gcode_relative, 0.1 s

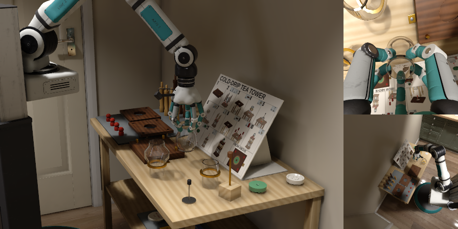R 409 -424 149, 0 -1 -100, 99 13 0, 41, tips 0 -28 146, 27 -8 145, 17 23 145, -17 24 146, -27 -9 146. Base. Camera -603 -1648 715, 58 75 -31, 79 -61 0

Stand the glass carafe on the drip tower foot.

G91 G1 X-2.1 Y24.2 Z1.3 A-0.1 B0.0 C-1.6 S26.9
